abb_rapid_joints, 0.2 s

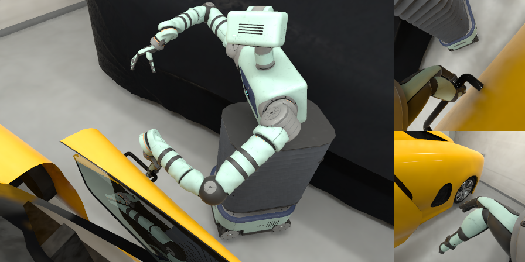R joints 58 97 -31 124 -127 64 -110, 560 -276 897, 15 46 -87, 94 -35 -2, 81, tips 13 -10 103, 18 89 104, 3 90 105. L joints 69 43 -52 94 98 -105 -57, 572 147 671, 54 23 -81, 65 50 57, 0, tips 13 -40 102, 18 -45 104, 4 -40 103. Torso joints 105. Camera 534 815 1608, -15 -68 -72, -98 17 5
T_ROB_R: MoveAbsJ [58.1,96.5,-31.3,124.2,-126.9,63.7,-110.0], vmax, fine, tool0;
T_ROB_R: g_MoveTo 80.6;
T_ROB_R: Set_thumb [12.6,-10.3,103.3];
T_ROB_R: Set_index [17.8,89.0,104.3];
T_ROB_R: Set_middle [3.4,89.6,105.3];
T_ROB_L: MoveAbsJ [68.8,43.4,-51.8,93.5,98.5,-104.9,-57.3], vmax, fine, tool0;
T_ROB_L: g_MoveTo 0.0;
T_ROB_L: Set_thumb [13.0,-40.2,101.5];
T_ROB_L: Set_index [18.1,-45.0,104.2];
T_ROB_L: Set_middle [4.0,-40.1,103.4];
Set_torso [104.9];

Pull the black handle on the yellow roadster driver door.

T_ROB_R: MoveAbsJ [57.7,96.9,-31.2,124.3,-126.8,63.3,-109.8], vmax, fine, tool0;
T_ROB_L: MoveAbsJ [68.8,43.1,-53.5,97.9,98.7,-105.7,-53.3], vmax, fine, tool0;
T_ROB_L: Set_thumb [19.2,-70.9,79.2];
T_ROB_L: Set_index [16.0,-20.8,89.6];
T_ROB_L: Set_middle [4.4,-29.2,97.1];
